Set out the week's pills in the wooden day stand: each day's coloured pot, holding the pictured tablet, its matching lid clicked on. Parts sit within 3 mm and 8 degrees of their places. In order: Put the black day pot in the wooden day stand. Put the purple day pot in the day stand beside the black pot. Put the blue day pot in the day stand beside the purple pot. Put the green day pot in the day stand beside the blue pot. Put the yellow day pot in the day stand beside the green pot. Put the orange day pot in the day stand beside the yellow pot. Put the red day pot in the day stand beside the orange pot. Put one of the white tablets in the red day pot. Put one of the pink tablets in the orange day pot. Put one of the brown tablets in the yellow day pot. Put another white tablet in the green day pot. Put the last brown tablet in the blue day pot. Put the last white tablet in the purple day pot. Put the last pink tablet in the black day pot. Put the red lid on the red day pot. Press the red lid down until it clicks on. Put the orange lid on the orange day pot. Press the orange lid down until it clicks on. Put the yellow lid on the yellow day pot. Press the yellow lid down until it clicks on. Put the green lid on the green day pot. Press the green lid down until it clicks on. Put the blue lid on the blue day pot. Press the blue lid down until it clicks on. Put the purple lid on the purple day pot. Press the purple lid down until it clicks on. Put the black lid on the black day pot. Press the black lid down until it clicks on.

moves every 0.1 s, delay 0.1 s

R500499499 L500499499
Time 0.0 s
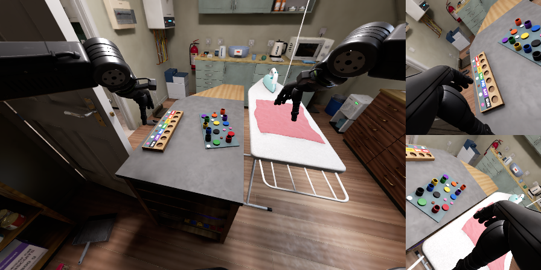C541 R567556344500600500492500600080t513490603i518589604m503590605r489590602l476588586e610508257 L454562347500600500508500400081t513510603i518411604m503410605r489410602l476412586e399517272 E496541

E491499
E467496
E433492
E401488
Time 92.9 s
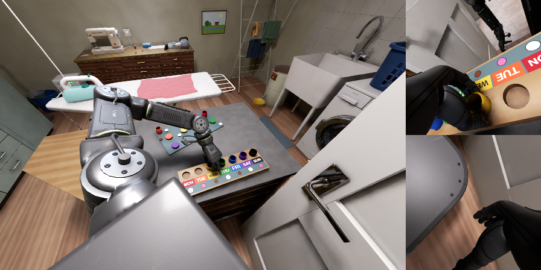C547 R543752178469587461567549557080t513490603i518589604m503590605r489590602l476588586e547629182 L509633327500600500438500578031t512484605i521440606m505439605r492466548l482466543e431560336 E548547

L495485503500499500500t500506500i500492500m500493500r500500501l500500501
L489483508500497500500i500493500r500500503l500501503
L478486517500494500500t500503500i499496500m500496500r500499505l500501502
L468490526501491500500r500500505l501501504
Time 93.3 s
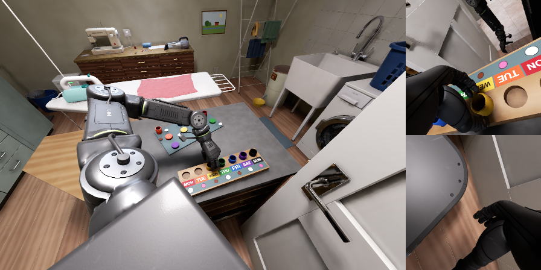C547 R543752178469587461566549557080t513490603i518589604m503590605r489590602l476588586e547629182 L505629330500600500435500576043t512488605i520434606m506433605r492466551l482466545e426557334 E548547

L458494534501486500500
L452496539500483500500r500501502l500500503
L448498542500480500500r500500502
L447499543500478500500
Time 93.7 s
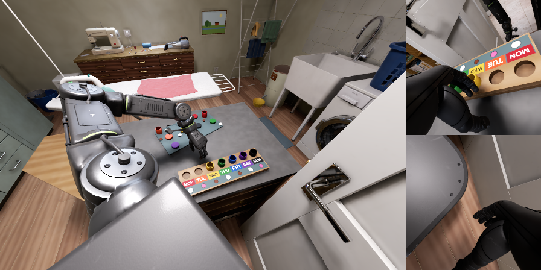C547 R543752178469587461567549557080t513490603i518589604m503590605r489590602l476588586e547629182 L490627343500600500422501563042t512488605i520434606m506433605r492467554l482467549e416552326 E548547

L447500544501477501500l501500501e480492479
L447499543501477501500
L448499543501477501500
L448499542500477500500
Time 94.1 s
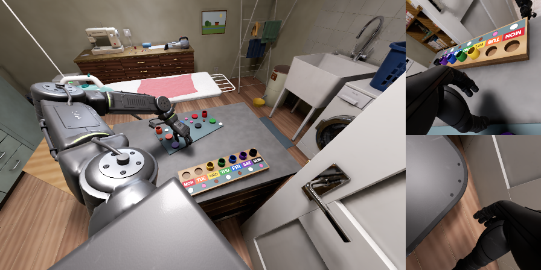C547 R543752178469587461567549557080t513490603i518589604m503590605r489590602l476588586e548629182 L472627358500600500408500539042t512488605i520434606m506433605r492466555l483467550e410549319 E548547

L448500543500477500500
L448500543500478501500
L448499543501479501500
L449499542501481501500
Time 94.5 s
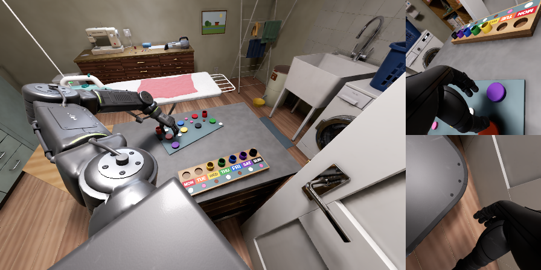C547 R543752178469587461567549557080t513490603i518589604m503590605r489590602l476588586e548629182 L453627374501600499401501513042t512488605i520434606m506433605r492466555l483467550e409549318 E548547

L455499537501484501500
L463500531501488501500
L474499522501492501500
L484499514
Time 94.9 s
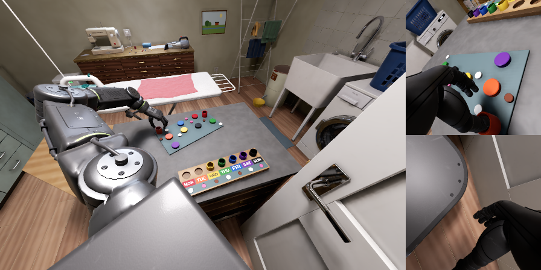C547 R543752178469587461567549557080t513490603i518589604m503590605r489590602l476588586e548629182 L439627385501600500400501496042t512488605i520434606m506433605r492466555l483467550e412552321 E548547

L492499507500498501500
hold
hold
hold
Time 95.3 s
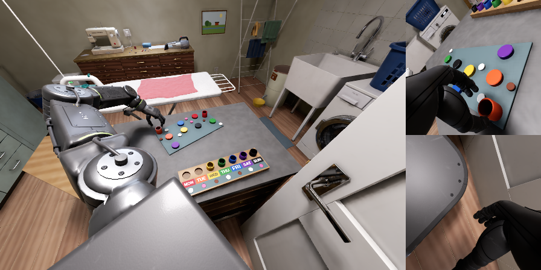C547 R543752178469587461567549557080t513490603i518589604m503590605r489590602l476588586e548629182 L437627387500600500400500494042t512488605i520434606m506433605r492466555l483467550e413552322 E548547

hold
hold
L501499499
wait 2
L501506499
L502512499
L501517499
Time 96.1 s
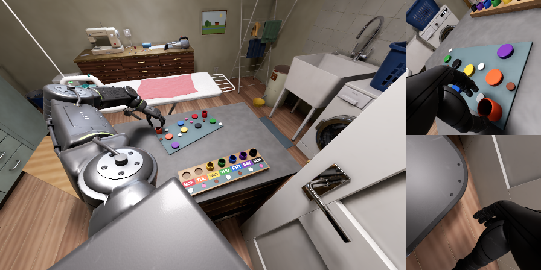C547 R543752178469587461567549557080t513490603i518589604m503590605r489590602l476588586e548629182 L437629387500600500400500495042t512488605i520434606m506433605r492466555l483467550e414553323 E548547

L501518499
L501516499
L500512499t500497500i500503500m500503500
Lt500495500i500505500m500505500
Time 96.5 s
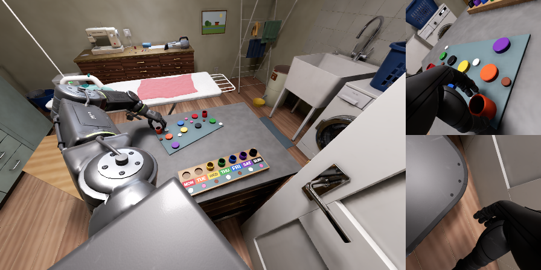C547 R543752178469587461567549557080t513490603i518589604m503590605r489590602l476588586e548629182 L437635387500600500400500494041t512488605i520434606m505434605r492466555l483467550e416554325 E548547

L500503499t500495500i500506500m500505500
Lt500495500i500506500m500505500
Lt500495500i500505500m500505500
Lt500499500i500502500m500501500
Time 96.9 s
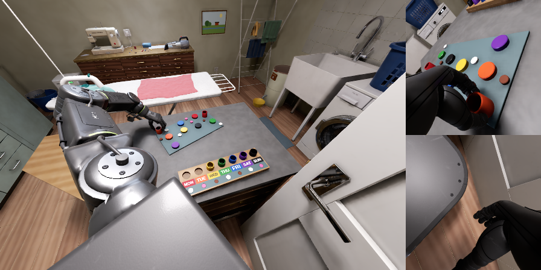C547 R543752178469587461567549557080t513490603i518589604m503590605r489590602l476588586e548629182 L437636387500600500400500494030t512483605i520441606m506440605r492466555l483467550e416555326 E548547

Lt501493499i500504499m500502499r500500499
Lt501486497i499507498m500505498r500500497l500500498
Lt502481495i499509497m499508497
L501497499l500500498
L501493499t502482495i499511497m500509497r500500498l500500498
L503486496500502500500t501488497i499509498m500506498r500500498
